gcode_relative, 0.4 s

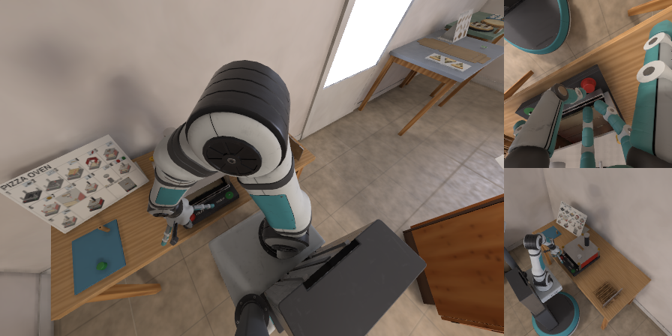R 340 266 146, 18 1 -98, 97 17 17, 22, tips 0 -19 147, 113 -36 129, 11 15 146, -11 15 146, -110 -36 132. Base. Camera 0 150 844, 48 -30 -83, -53 -85 0

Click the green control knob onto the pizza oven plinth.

G91 G1 X9.6 Y84.0 Z17.1 A0.5 B0.4 C1.8 S41.4
M100 (thumb) 0.0 -7.9 0.0
M100 (middle) 5.7 6.9 -0.1
M100 (ring) -4.9 6.3 -0.1
